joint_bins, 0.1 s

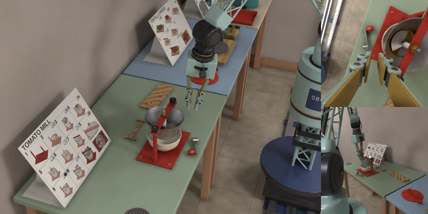R joints 38 38 100 -8 38 -46, 648 -517 222, 1 -11 -99, 25 -96 11, 18. Torso joints 121. Base. Camera 2058 -108 1270, -75 -30 -59, -37 93 0

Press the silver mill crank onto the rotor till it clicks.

126 128 131 126 123 119 26 128 128 128 128
